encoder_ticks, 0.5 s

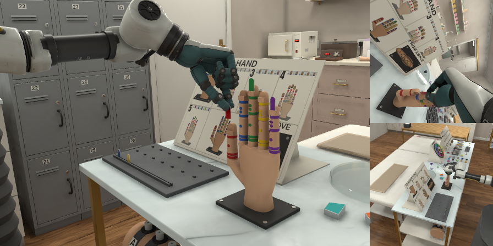R joints 2 47 89 11 -49 8, 472 -599 203, 9 -52 -85, 99 -7 14, 0, tips 15 39 125, 17 51 125, 6 45 62, -11 43 56, -22 42 51. Torso joints 453. Base. Camera 7 -1083 331, 58 78 -24, 80 -60 -5
2072,2584,3059,2170,1492,2144,0,15,39,125,17,51,125,6,45,62,-11,43,56,-22,42,51,453,0,0,2048

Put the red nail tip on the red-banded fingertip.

2083,2555,3025,2151,1509,2113,0,17,50,121,19,41,122,6,45,62,-11,43,55,-21,41,51,453,0,0,2048
